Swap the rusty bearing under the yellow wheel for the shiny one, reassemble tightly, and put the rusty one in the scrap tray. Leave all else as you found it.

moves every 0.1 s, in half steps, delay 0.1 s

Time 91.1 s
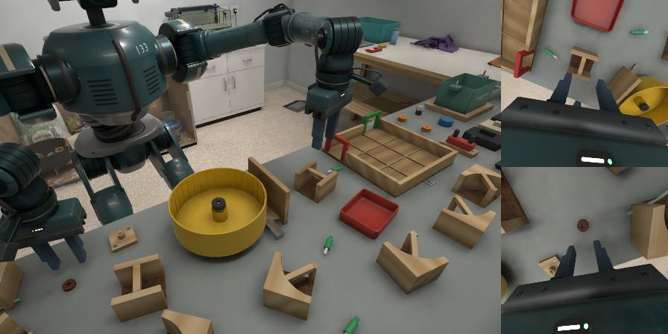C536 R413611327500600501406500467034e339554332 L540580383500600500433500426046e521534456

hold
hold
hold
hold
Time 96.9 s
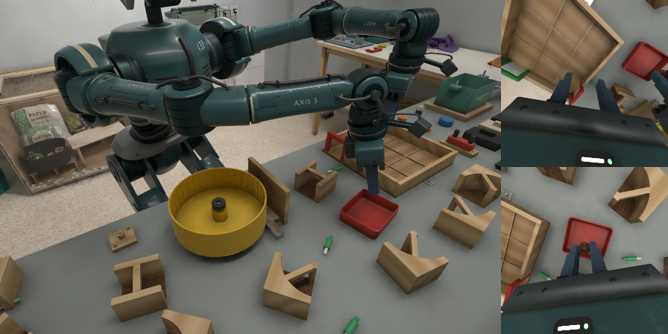C536 R565600362528596493470502405020e475551364 L584580405500600500444500417046e555534474

R500514497
hold
hold
R500518500
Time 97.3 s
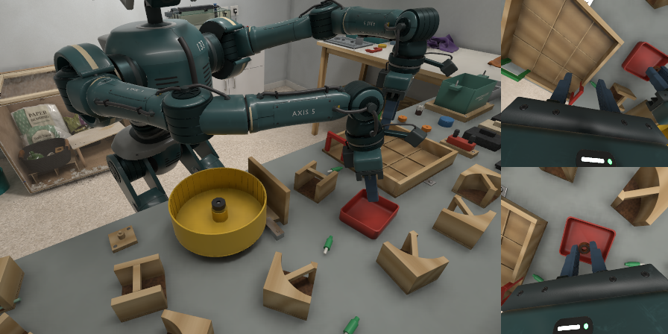C536 R565602361529595493472501404020e474552363 L584580405500600500444500417046e555534474

R500538500e500512500 Le500498500
R500552500
R500552500
R500544500
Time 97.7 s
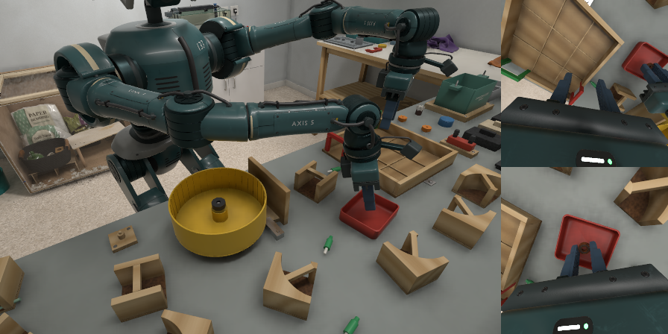C536 R565611361529595493471501404020e474556363 L584580405500600500444500417046e555534474

R500532500500500500512
R500516500
hold
hold
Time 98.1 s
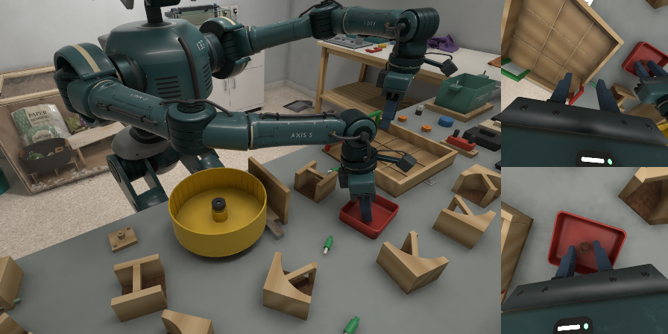C536 R565616361529595493471501404032e474559363 L584580405500600500444500417046e555534474

hold
hold
R500466500
R497432500500500500528
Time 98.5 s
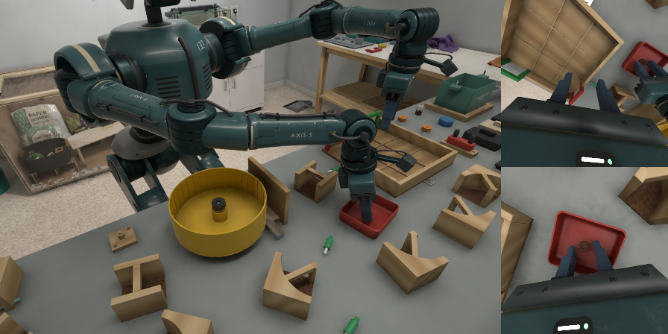C536 R564615361529596493471501404032e474559363 L584580405500600500444500417046e555534474

R486408503
R473406508e478448468
R461406510e469442460
R448414511
